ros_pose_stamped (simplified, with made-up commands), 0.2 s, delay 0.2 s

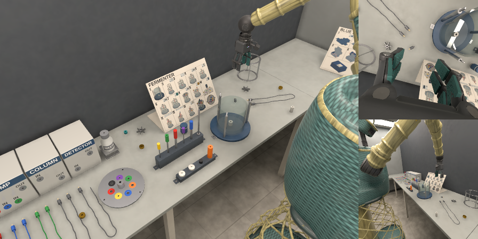R 728 -333 296, -1 1 -100, 3 100 1, 70. Base. Camera -48 782 1112, 56 -47 -68, -66 -75 -3
pose: {position: {x: 0.7281, y: -0.3328, z: 0.2959}, orientation: {x: -0.015, y: -1.000, z: -0.003, w: 0.003}}
gripper: {position: 0.0697}
base: {forward: 0.0000, left: 0.0000, turn_left: 0.000}

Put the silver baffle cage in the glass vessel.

pose: {position: {x: 0.7739, y: -0.4225, z: 0.2747}, orientation: {x: -0.020, y: -1.000, z: 0.000, w: 0.001}}
